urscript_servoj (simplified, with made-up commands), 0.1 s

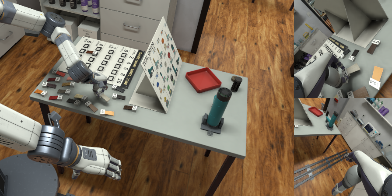R joints -4 141 -35 125 -28 1 158, 418 -451 1087, 0 0 -100, 100 0 0, 96, tips 15 -12 123, 21 106 124, 4 106 125, -13 107 122, -28 104 102. L joints 55 22 -86 100 23 -103 114, 511 86 859, 0 0 -100, -76 -65 0, 12, tips 15 -27 124, 15 -64 125, 6 -44 67, -10 -40 59, -21 -40 53. Torso joints 770. Base. Camera 388 -856 1827, 25 64 -72, 96 -27 9
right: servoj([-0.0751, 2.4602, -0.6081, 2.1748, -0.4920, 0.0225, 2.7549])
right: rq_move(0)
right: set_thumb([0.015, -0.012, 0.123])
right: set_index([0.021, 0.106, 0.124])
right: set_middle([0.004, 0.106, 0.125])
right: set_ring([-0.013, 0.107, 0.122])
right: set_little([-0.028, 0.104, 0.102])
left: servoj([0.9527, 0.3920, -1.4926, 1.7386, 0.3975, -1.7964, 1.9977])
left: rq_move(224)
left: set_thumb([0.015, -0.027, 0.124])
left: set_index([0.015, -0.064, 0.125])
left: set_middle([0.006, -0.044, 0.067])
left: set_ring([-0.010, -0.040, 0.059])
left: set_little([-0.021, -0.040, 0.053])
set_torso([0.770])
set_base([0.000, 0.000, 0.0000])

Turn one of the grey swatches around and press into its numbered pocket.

right: servoj([-0.0742, 2.4609, -0.6081, 2.1741, -0.4920, 0.0242, 2.7550])
left: servoj([1.0163, 0.5683, -1.5601, 1.8733, 0.3945, -1.5527, 1.7624])
left: rq_move(255)
left: set_thumb([0.016, -0.041, 0.121])
left: set_index([0.017, -0.050, 0.121])
left: set_middle([0.006, -0.044, 0.065])
left: set_ring([-0.010, -0.041, 0.057])
left: set_little([-0.021, -0.040, 0.052])
set_base([0.000, 0.000, -0.0001])
